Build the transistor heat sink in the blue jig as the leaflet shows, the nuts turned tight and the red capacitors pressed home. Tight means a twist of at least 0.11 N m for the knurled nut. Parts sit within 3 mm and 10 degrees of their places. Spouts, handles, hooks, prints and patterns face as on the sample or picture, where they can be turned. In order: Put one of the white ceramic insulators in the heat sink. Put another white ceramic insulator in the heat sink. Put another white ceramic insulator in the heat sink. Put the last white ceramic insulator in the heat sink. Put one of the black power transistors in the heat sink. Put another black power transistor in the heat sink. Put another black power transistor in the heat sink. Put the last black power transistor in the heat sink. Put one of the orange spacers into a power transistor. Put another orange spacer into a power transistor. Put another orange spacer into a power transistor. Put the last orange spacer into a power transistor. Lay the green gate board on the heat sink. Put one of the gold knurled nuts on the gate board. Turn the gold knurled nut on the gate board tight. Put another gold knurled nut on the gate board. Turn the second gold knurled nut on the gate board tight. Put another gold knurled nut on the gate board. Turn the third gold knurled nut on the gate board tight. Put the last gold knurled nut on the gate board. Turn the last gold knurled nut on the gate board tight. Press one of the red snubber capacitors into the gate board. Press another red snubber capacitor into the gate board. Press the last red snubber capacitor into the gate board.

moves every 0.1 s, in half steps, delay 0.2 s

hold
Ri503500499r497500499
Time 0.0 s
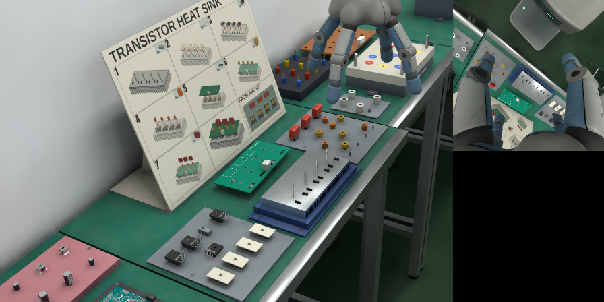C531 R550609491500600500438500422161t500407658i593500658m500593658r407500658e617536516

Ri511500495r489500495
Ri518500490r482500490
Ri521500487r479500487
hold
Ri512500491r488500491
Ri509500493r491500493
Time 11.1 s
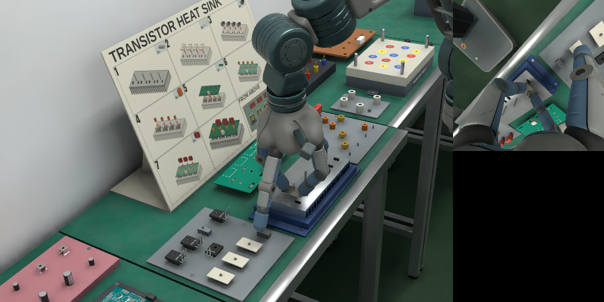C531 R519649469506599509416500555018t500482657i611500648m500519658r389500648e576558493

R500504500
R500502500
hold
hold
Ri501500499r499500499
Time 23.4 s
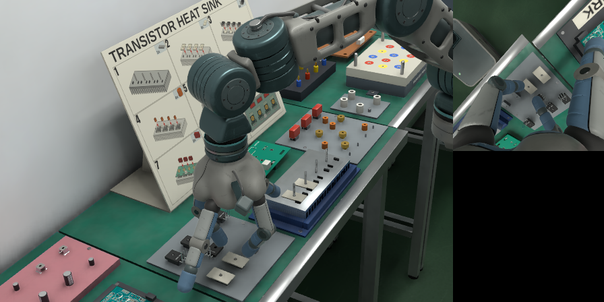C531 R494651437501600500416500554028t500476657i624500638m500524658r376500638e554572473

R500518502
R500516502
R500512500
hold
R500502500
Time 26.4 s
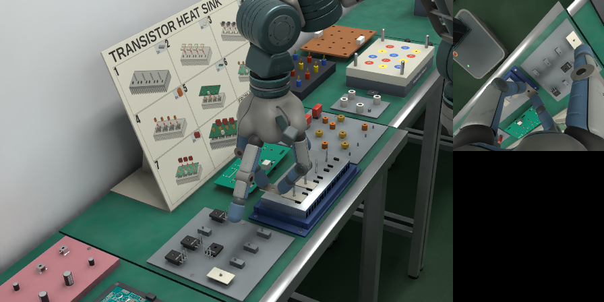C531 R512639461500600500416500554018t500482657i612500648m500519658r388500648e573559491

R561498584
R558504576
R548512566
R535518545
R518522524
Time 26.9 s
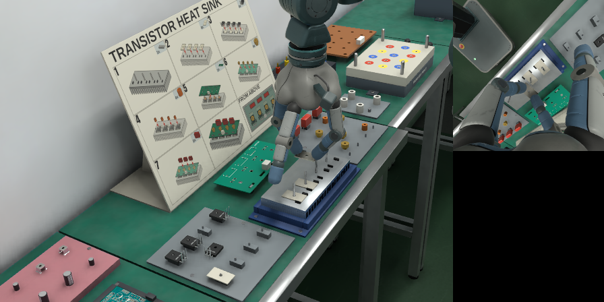C531 R527638482500600500416500554018t500482657i612500648m500519658r388500648e591552505

R505516507
R500508502500502500500
hold
hold
R500500500
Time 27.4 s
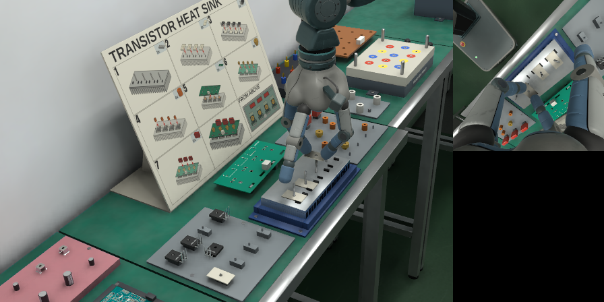C531 R531642487500600500416500555018t500482657i612500648m500519658r388500648e595551508

hold
R500504500
R500506500
R500510500
R500510500
R500512500
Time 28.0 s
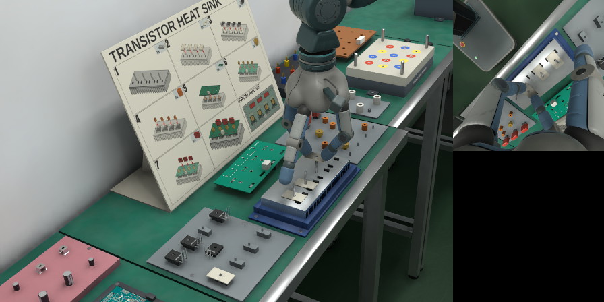C531 R531643487500600500416500555018t500482657i612500648m500519658r388500648e595551508

R500514500
R500518500
R500522500
R502520500
R500516500
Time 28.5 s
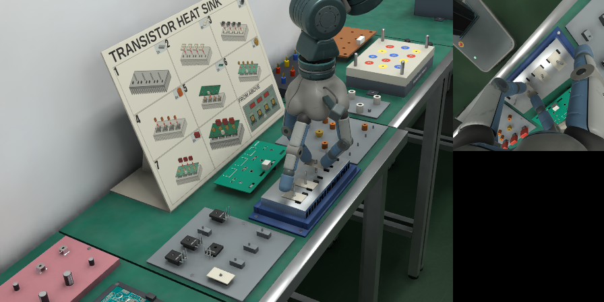C531 R531647487500600500416500555018t500482657i612500648m500519658r388500648e593552508

R500512500
R500510502
hold
R500502500
hold
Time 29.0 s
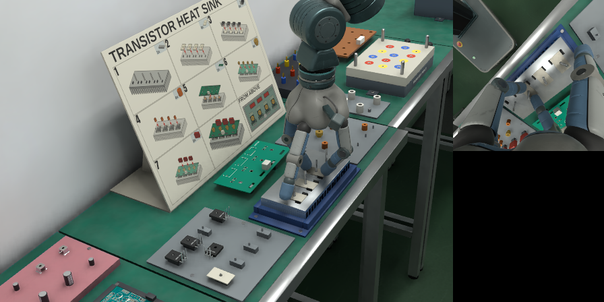C531 R531651487500600500416500555018t500482657i612500648m500519658r388500648e592553508

hold
Ri499500500
Rt500501499i502500498m500497498r497500498
Rt500498500i508500494m500501499r492500494
Rt500496500i512500491m500503500r489500491
Ri509500493m500504500r491500492
Ri505500495
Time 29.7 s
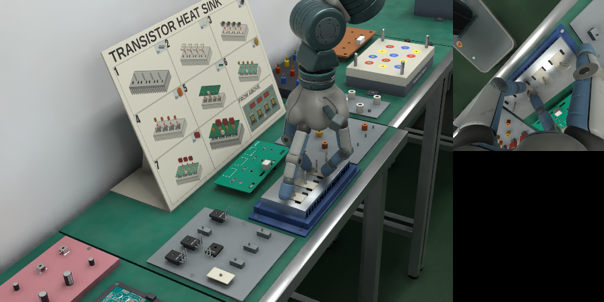C531 R531651487500600500416500555019t500481657i614500646m500519657r385500646e592553507

hold
hold
hold
R500490500
R500480498
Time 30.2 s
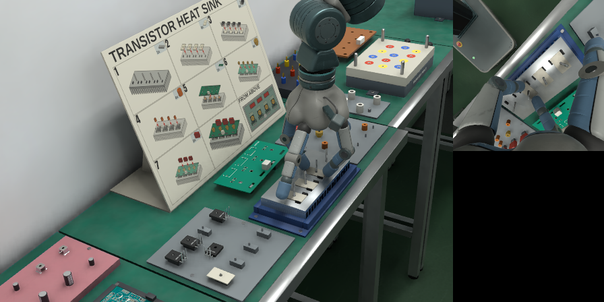C531 R531651487500600500416500555026t500477657i623500638m500522657r376500638e592553507

R492472487i500500501
R480470473t500499500m500501500
R460474447i501500500e470512478
R447482427498500500500
R437490414
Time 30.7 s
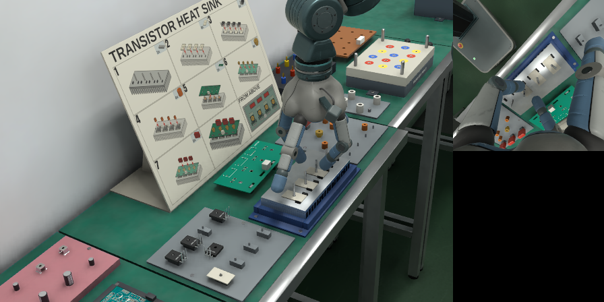C531 R528645483500600500416500555027t500477657i624500638m500523657r376500638e591552507

R432494409498498502500
R434498407498498502500
R434500407496500503500
R434504407496500503500
R432508409
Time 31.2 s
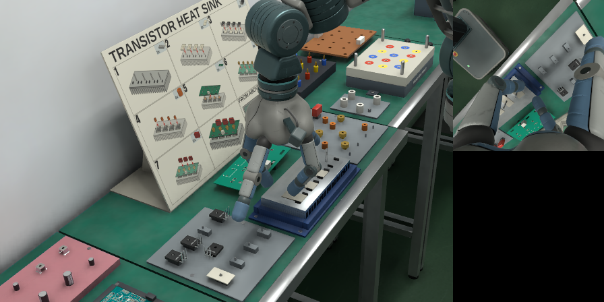C531 R513643463500600499416500554028t500477657i625500638m500523657r376500638e575558494

R434514409499500504500
R434518411497500505500
R442522420
R452526434
R470528458e471538468
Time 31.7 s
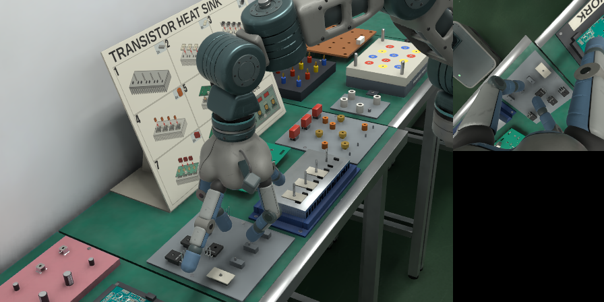C531 R494646436498600496416500554028t500477657i625500638m500523657r376500638e558568477

R485524478e486524484
R493512495498500502500
R498504498
hold
hold
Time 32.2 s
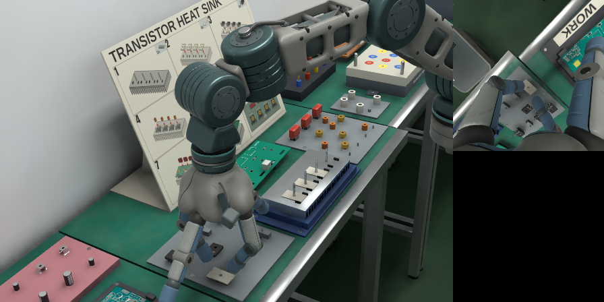C531 R488651428498600496416500554028t500477657i625500638m500523657r376500638e550575468

hold
R500506500
R500514502
R500518502
R500518500
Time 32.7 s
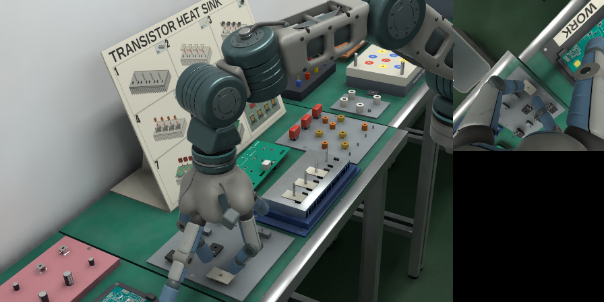C531 R488652428497600496416500554028t500477657i625500638m500523657r376500638e551575468

R500516500
R500512500
hold
R500502500
Rt500504500m500496500
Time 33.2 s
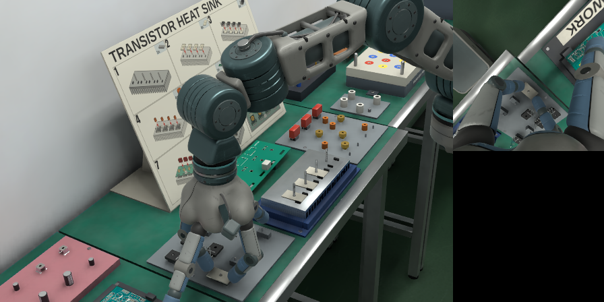C531 R488656428497600496416500554028t500477657i625500638m500523657r376500638e550576468

hold
Rt500504500m500496500
Rt500505500m500495500
hold
Rt500501500m500499500
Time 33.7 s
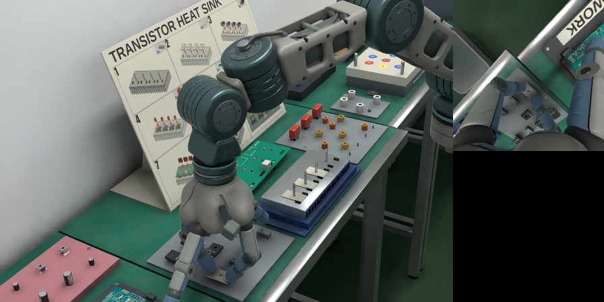C531 R488656428497600496416500554020t500481657i625500638m500520657r376500638e550576468

Rt500501499i498500501m500498499r502500502
Ri497500502
Ri496500503r503500503
Ri497500503r504500503
hold
hold
